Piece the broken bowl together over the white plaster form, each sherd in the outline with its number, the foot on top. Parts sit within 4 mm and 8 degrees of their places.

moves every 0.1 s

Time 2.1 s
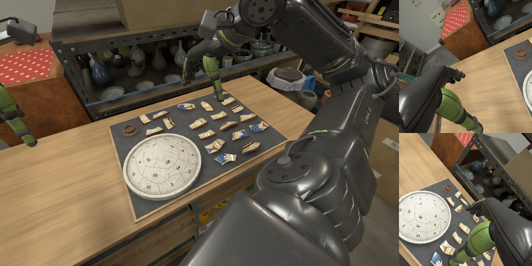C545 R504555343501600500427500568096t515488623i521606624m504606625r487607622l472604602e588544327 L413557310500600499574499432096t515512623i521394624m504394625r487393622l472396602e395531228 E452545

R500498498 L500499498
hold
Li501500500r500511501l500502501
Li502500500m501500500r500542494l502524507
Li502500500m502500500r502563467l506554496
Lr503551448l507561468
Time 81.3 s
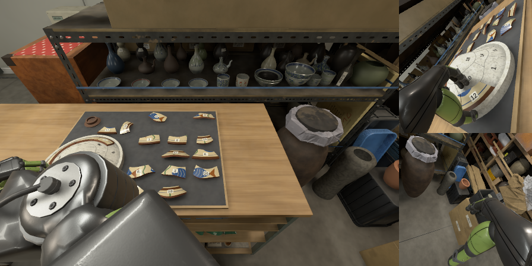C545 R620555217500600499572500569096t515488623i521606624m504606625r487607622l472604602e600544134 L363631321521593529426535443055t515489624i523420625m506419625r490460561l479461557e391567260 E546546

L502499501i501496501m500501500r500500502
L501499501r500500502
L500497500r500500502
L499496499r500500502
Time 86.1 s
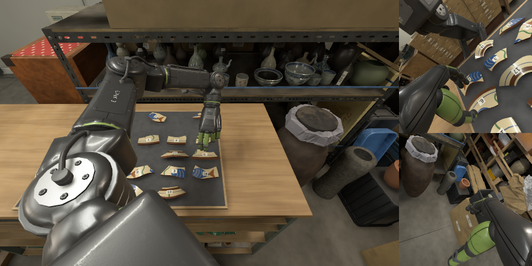C545 R620555216500600499572500569096t515488623i521606624m504606625r487607622l472604602e598544133 L507622354501600491515509598056t515489624i524418625m506418625r490460566l479461559e455551347 E546546

hold
hold
hold
L500506499
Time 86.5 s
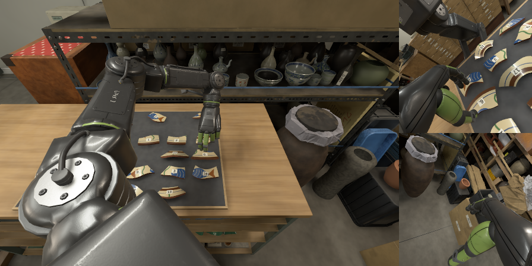C545 R620555216500600499572500569096t515488623i521606624m504606625r487607622l472604602e598544133 L507622354501600491515509598056t515489624i524418625m506418625r490460566l479461559e455551347 E546546

L500515499
L500523498
L500526498
L500525498
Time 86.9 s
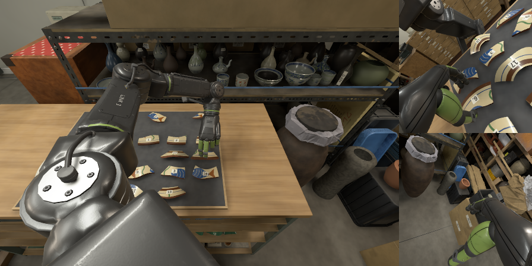C545 R620555216500600499572500569096t515488623i521606624m504606625r487607622l472604602e598544133 L508632353501600491515509598056t515489624i524418625m506418625r490460566l479461559e457555347 E546546

L500522498501500499500e505506500
L500515498
L499509498t500493500i499506500m500506500
L499505499t500497500i499501500m500501500
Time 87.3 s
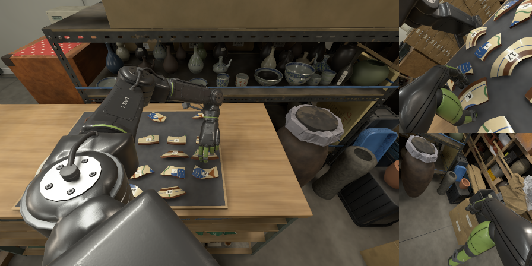C545 R620555216500600499572500569096t515488623i521606624m504606625r487607622l472604602e599544133 L508638353501600492516508598050t515486624i524421625m506421625r490460566l479461559e459558347 E546546

Lt500493500i499503501m500503500r500500499l500499499
Li500504500m500505500r500500501l500499500
Lm500505500r500500501
Lt500497500i501500500m500505500r500500501l500500501
